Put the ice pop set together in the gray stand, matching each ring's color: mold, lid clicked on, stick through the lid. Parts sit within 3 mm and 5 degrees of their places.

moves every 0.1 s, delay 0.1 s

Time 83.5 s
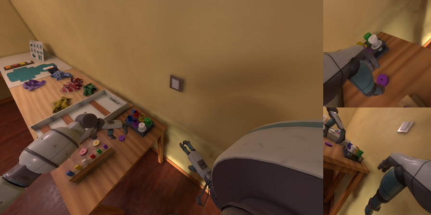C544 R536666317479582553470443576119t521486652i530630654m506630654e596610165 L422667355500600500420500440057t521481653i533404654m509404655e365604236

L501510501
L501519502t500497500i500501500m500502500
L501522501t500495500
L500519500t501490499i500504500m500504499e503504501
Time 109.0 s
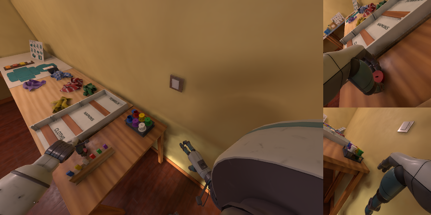C544 R536666316479582553470443576119t521486652i530630654m506630654e596610165 L363677330500600501570501428041t521476653i534416656m509411655e360608197

Lt503471493i498513496m499513496
L501502499t503470492i498516495m499513496
L503494501499501500500i498517495m499514495e497495503
L507485506499503500500
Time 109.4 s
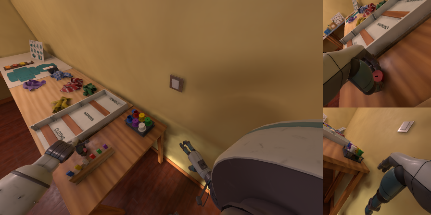C544 R536666316479582553470443576119t521486652i530630654m506630654e596609165 L363677329500600501570501428036t521472653i534417655m509414654e360609197

L515479518500507500500
L526483528499511500500m500513496
L533485535499514500500
L535486538500515500500e504499534
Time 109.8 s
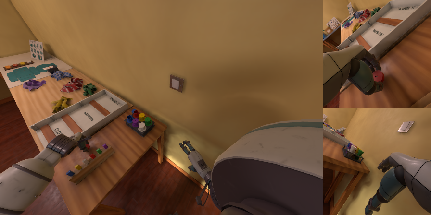C544 R536666317479582553470443576119t521486652i530630654m506630654e596610165 L370671336500600500562500422036t521472653i534417655m509414654e359607203

L537486538500516499500e504498536
L537486538500516499500e506498537
L537487538500516500500e508498537
L536485539501516500500e509496538
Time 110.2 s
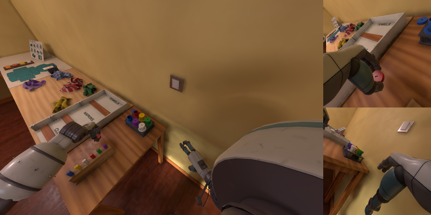C544 R536666316479582553470443576119t521486652i530630654m506630654e596609165 L385665352500600499543499409036t521472653i534417655m509414654e362607218

L537486539500516499500e510496538
L537486539500516499500e512495539
L537486539501516500500e513493539
L536486538501516500500e515491539
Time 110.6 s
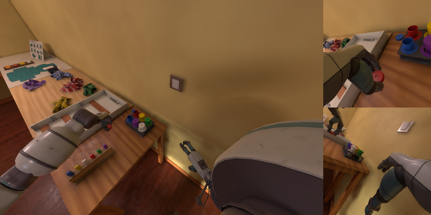C544 R536666316479582553470443576119t521486652i530630654m506630654e596609165 L401658369500600499519499402036t521472653i534417655m509414654e366605236

L536486538500516499500e517490540
L537486538500516499500e519489541
L537489539501516500500e521490541
L536491539501516500500e524490540
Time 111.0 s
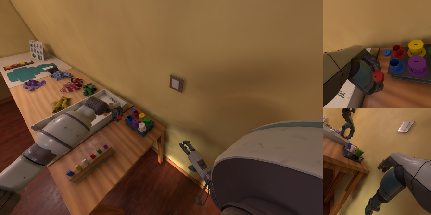C544 R536666317479582553470443576119t521486652i530630654m506630654e596610165 L417652386500600499495499400036t521472653i534417655m509414654e373601254

L534494536501515500500e526490538
L531497532501513500500e526491533
L523500524501510499500
L515501516500506499500t504471492
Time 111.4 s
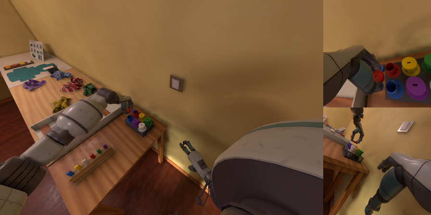C544 R536666316479582553470443576119t521486652i530630654m506630654e596610165 L431650402499600500473500404036t521472653i534417655m509414654e384596271

L507500508500503500500
hold
L499501499501500500500
hold
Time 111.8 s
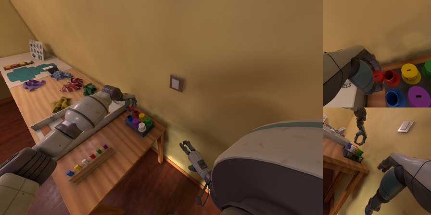C544 R536666316479582553470443576119t521486652i530630654m506630654e596610165 L436650407500600499467499406036t521472653i534417655m509414654e389595276

hold
hold
hold
L504503499498500493500
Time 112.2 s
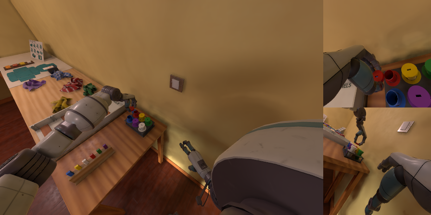C544 R536666316479582553470443576119t521486652i530630654m506630654e596610165 L436650406500600500467500406036t521472653i534417655m509414654e389595275

L508505498496499485500
L508509498494499482500
L505510499494500482500
L503510499494500482500
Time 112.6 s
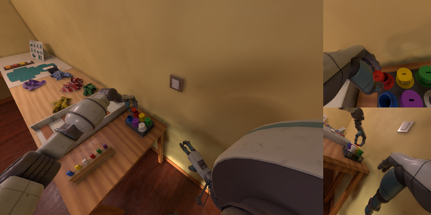C544 R536666316479582553470443576119t521486652i530630654m506630654e596610165 L439653406520598494468501405036t521472653i534417655m509414654e391598275

L503507499494500484500
L506503498499500497500
L510501496504500511500
L510500496506500518500
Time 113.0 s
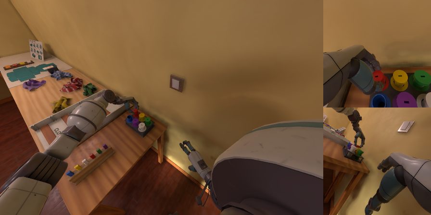C544 R536666316479582553470443576119t521486652i530630654m506630654e597609165 L442655404532594490468501405036t521472653i534417655m509414654e395602275

L507501497507500518500
L505504498507500518500
L505506498506500517500e495495501
L503503499504500510500
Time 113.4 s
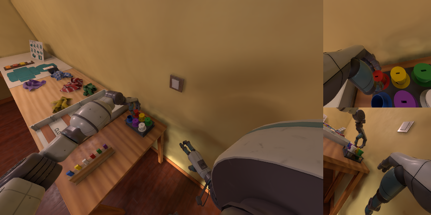C544 R536666316479582553470443576119t521486652i530630654m506630654e596610165 L444656404506600499468501405036t521472653i534417655m509414654e391600274

L501501500501500504500
hold
hold
Lt504478495i498512497m500510497
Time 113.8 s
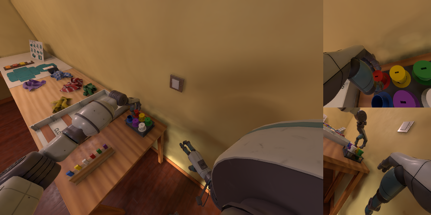C544 R536666316479582553470443576119t521486652i530630654m506630654e596609165 L444657404499600501468501405036t521472653i534417655m509414654e391599274

Lt501492499i499504499m500504499
Lt500501500i500499500m500499500
hold
Li500499500m500499500
Lt500500499m500499500
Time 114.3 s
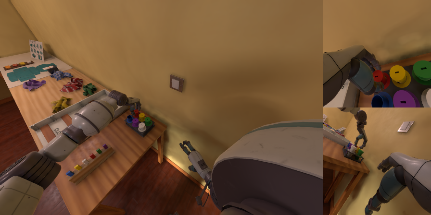C544 R536666316479582553470443576119t521486652i530630654m506630654e596609165 L444657404499600501468501405040t521474653i535415655m509412654e391599274

Lt500502500i500497500m500497500
Lt500504500i500496500m500496500
hold
Lt500501500i500496500m500499500
L500498500t500499500i499497500
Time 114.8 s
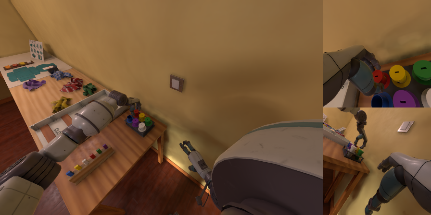C544 R536666316479582553470443576119t521486652i530630654m506630654e596609165 L444657404499600501468501405047t521477653i535412655m509408654e391599274

L500492500t500498500
L499486500499500499500t500498500i499504499m500501500
L498488499t500495500i500508499m500505500
L497494498t500492500i500510500m500508500
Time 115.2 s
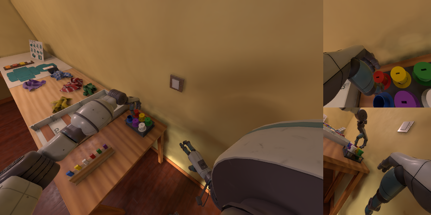C544 R536666316479582553470443576119t521486652i530630654m506630654e596609165 L444654404500600501468501405046t521476653i534410655m509409654e390598274

Lt500489500i500511500m500510500
L499499500t500490500i500510500m500511500
Lt500490500i500505500m500511500
L500500500t500491500i500504500m500505500
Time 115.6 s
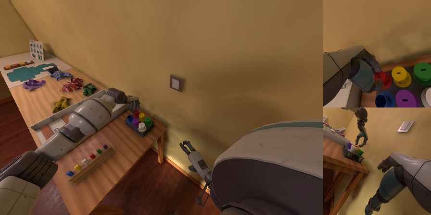C544 R536666316479582553470443576119t521486652i530630654m506630654e597609165 L443652403500600500468500405023t522465653i534423654m509420654e389597274

Lt500497500i500503500m500504500
Lt500497500m500502500
Lt500498499
Lt501489497i499505499m499506498
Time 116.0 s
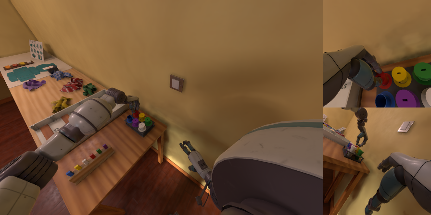C544 R536666316479582553470443576119t521486652i530630654m506630654e596609165 L443652403500600500468500405011t522458653i534427654m509427654e389597274

L500501500t500499500i500501500m500501500
L500505500t500495499i499503499m500503499
L500510499t499504502i500498501m501497501
L500515499m500498501
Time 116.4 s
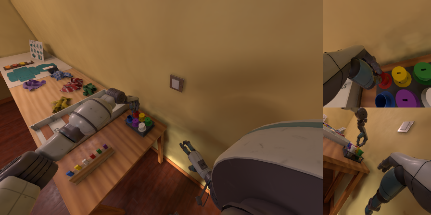C544 R536666316479582553470443576119t521486652i530630654m506630654e596609165 L443653403500600500468500405003t522453652i533430654m509430654e389598274

L499521498t499504502i501497501
L498527497t499505501i501496501m500498501
L498532497i501495501m500498501
L498534498t500507502i501495501
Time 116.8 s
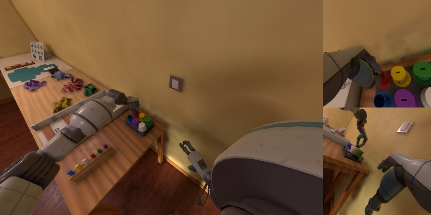C544 R536667317479582554470442576119t521486652i530630654m506630654e596610167 L443654405500600502468502405002t521452652i533430654m509429654e390599276

Lt500508502
Lt500506502
Lt501500500i500499500m500501500
L498530498t501494499i500502500m500504499
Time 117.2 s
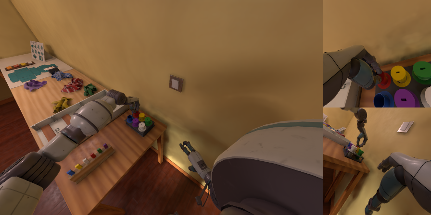C544 R536667317479582553470443576119t521486652i530630654m506630654e596610167 L443654405501600502468502405003t521452651i533430653m509428653e390599276

L498515498t502487496i499506498m500507497e497501497
L497498499t502485495i499507498
L494488504499498501500t501499499i500497501m500496500
L493481510500495501500t500521503i501482503m500481503
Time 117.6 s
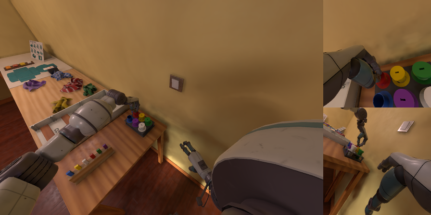C544 R537667316479582553470443576119t521486652i530630654m506630654e596609165 L443653402500600500468501405000t522446650i532433652m509433651e389598274

L491484520500490500500t499534504i502473502m500475503
L488499529500486500500t499530503i501477501m500477502
L485516535500484500500
L484526536500484501500m500494500
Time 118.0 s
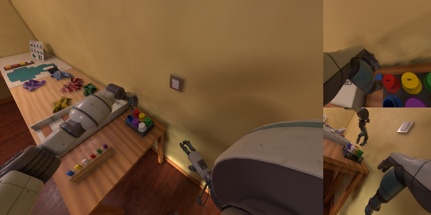C544 R536666317479582554470442576119t521486652i530630654m506630654e596610166 L439648411500600500481500402045t521474653i534408655m509409654e392595279

L487535528500487501500e528502518
L491539519501490501500
L494534512501493501500
L497524507501496501500
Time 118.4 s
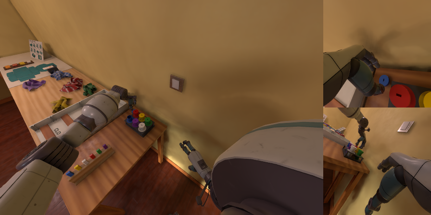C544 R536666316479582553470443576119t521486652i530630654m506630654e596609165 L433661423500600499500499400056t521480653i534404655m509403655e404595286

L499513504
hold
hold
hold
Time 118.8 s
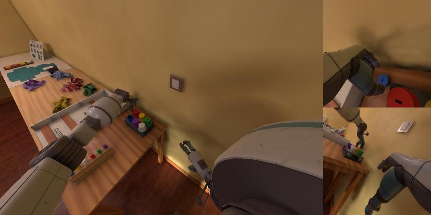C544 R536666316479582553470443576119t521486652i530630654m506630654e596609165 L432667425500600500504500400056t521480653i534404655m509403655e409596288

hold
hold
hold
L500503499
hold
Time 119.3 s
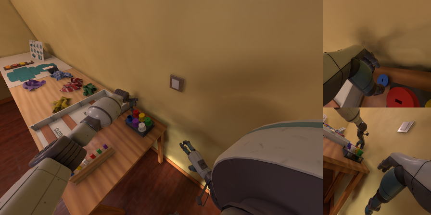C544 R536666316479582553470443576119t521486652i530630654m506630654e596609165 L432667425499600500504500400056t521480653i534404655m509403655e409597288

hold
hold
L500510500
L501519499t500498500i500502500m500502500
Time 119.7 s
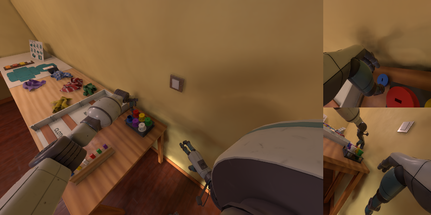C544 R536666316479582553470443576119t521486652i530630654m506630654e596609165 L432668425499600500504500400056t521480653i534404655m509403655e409597288

L501523499
L501519500t500496500i500502500
L500515500t500495500i500505500m500504500
L500511499t500495500i500506500m500505500
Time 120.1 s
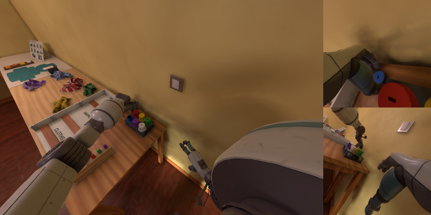C544 R536666316479582553470443576119t521486652i530630654m506630654e596609165 L432676425500600500504500400052t521478653i534406655m509405655e412599288

L500506499t500496500i500506500m500505500
Lt500496500i500506500m500505500
Lt500496500i500506500m500505500
L500504500t500495500i500506500m500505500
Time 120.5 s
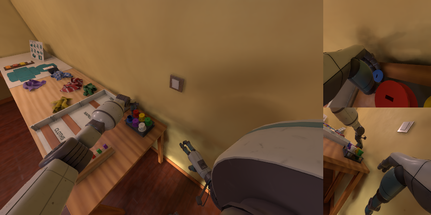C544 R536666317479582553470443576119t521486652i530630654m506630654e596610165 L432678425500600500504500400042t521474654i534412655m509411655e413600289

Lt501500500i500507500m500499500
Lt501498499i500503499m500501499
Lt501487497i499506498m500506498
Lt502475494i498511496m500512496
Lt503467491i498515496m500514495
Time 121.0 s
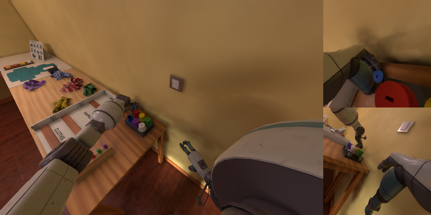C544 R536666316479582553470443576119t521486652i530630654m506630654e596609165 L432678425500600500504500400039t521474653i534415655m509413654e413600288

hold
L500502500500499500500m499513496
L500493500t503470492
L500482498500498500500e488494497
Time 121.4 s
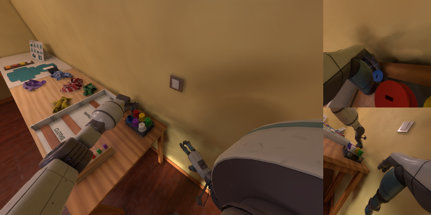C544 R536666316479582553470443576119t521486652i530630654m506630654e596609165 L432678425500600500504500400036t521472653i534416654m509414654e413600288

L500467494500493500500e479492494
L500460488500489500500e477494491
L500462484500485500500e479498489
L500464483500483500500e484498491
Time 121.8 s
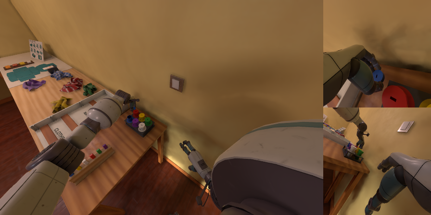C544 R536666316479582553470443576119t521486652i530630654m506630654e597609165 L432666422500600500514500401036t521472653i534416655m508414654e406598285

L501474482499482499500e490500493
L500481482499481500500e494502495
L500489482499481500500
L501494482499482500500
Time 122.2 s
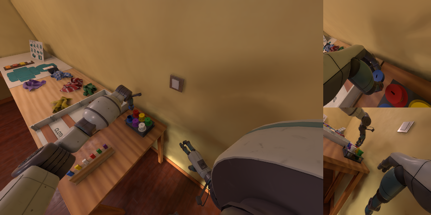C544 R536666317479582553470443576119t521486652i530630654m506630654e596610165 L432653415500600501539501408036t521472653i534416655m508414654e400598282

L500496482499482500500
L500497482499481501500
L500499482499481501500
L501500482499482500500e506506499
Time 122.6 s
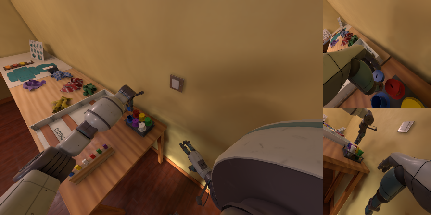C544 R536666316479582553470443576119t521486652i530630654m506630654e597609165 L432650407500600501563501422036t521472653i534416655m508414654e401602280

L501501481499482500500e506505500
L501500482499481501500
L501501481499481500500
L501501482499482500500
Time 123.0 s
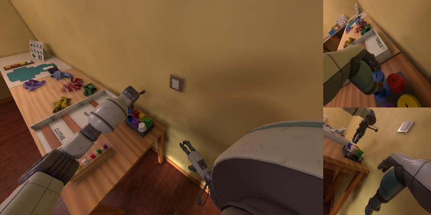C544 R536666317479582553470443576119t521486652i530630654m506630654e596610165 L432650399500600501582501442036t521472653i534416655m508414654e403605279

L500501482499482500500
L500501482499481501500
L500501482499481501500e510506502
L501500482499482500500e510505502
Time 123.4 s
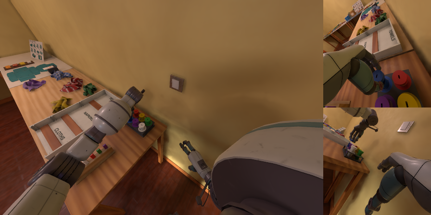C544 R536666316479582553470443576119t521486652i530630654m506630654e596610165 L432650391500600501594500467036t521472653i534416655m508414654e407609278

L501500483499483500500e509504502
L501500486499485500500e501494505
L502502490499489500500e486476511
L499501493499492500500e477463514
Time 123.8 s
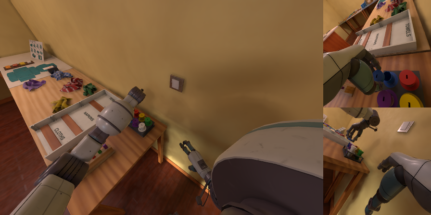C544 R536666316479582553470443576119t521486652i530630654m506630654e596610165 L433650384500600501600500491036t521472653i534416655m508414654e409610279

L497501495e483473510
Le494489504
L500501499498500499500
hold
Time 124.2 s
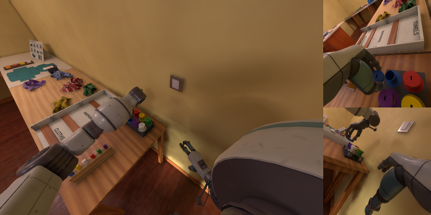C544 R536666316479582553470443576119t521486652i530630654m506630654e597610165 L432650382500600501600500498036t521472653i534416655m508414654e402600282

L501501501500500500500
L502504505507500501500
L503506509514500501500
L503510508518501500500
